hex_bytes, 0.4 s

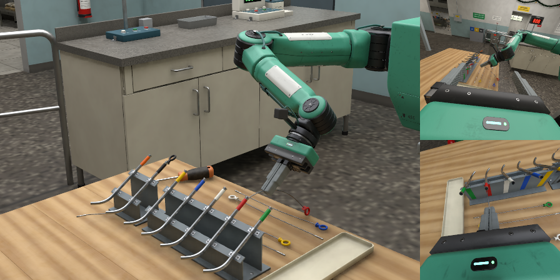R 119 548 1166, -58 64 -50, -65 0 76, 1. L 401 368 969, -75 7 66, 66 3 75, 110. Camera 1492, -1 35 94, 100 2 0

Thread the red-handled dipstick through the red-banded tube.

8A980086181D6C27F4FFF8008007FF801800800000
